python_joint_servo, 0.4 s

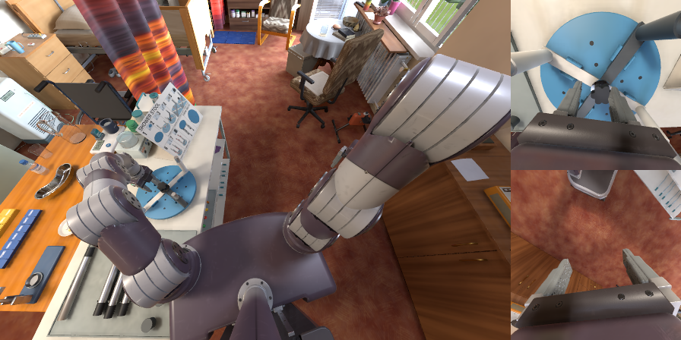R joints 58 -1 12 126 -1 43 0, 204 -419 395, -1 0 -100, 85 53 -1, 94. L joints 25 55 43 40 0 42 -143, 512 396 125, 2 1 -100, 88 -48 1, 50. Torso joints 866. Base. Camera 6 -18 925, 48 -14 -87, -27 -96 0
right.servo_j([1.012, -0.009, 0.213, 2.202, -0.009, 0.742, 0.005])
right.gripper.move(0.094)
left.servo_j([0.431, 0.964, 0.742, 0.690, -0.001, 0.726, -2.504])
left.gripper.move(0.050)
torso.move(0.866)
base.move(0.000, 0.000, 0.000)

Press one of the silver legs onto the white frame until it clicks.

left.servo_j([0.511, 0.994, 0.684, 0.661, -0.007, 0.766, -2.045])
